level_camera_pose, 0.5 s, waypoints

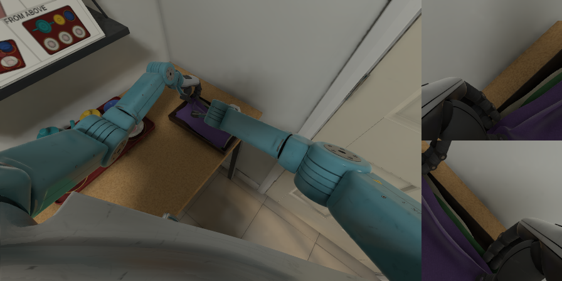R 69 572 423, 2 100 4, 52 -4 85, 20, tips 15 29 125, 21 64 126, 4 64 125. L -74 563 560, 2 100 3, -60 4 -80, 20, tips 15 -29 124, 21 -64 125, 4 -65 125. Base. Head 15 58. Camera 607, 0 85 53, 100 0 0
R517643356502600504552496585020t500500500i500500500m500500500 L481641390502600503440504420020t500500500i500500500m500500500 B500500500 E500500

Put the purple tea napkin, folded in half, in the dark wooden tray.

R519638358502600504552496585031t500494500i500505500m500506500 L482637391502600503440504420023t500502500i500498500m500499500
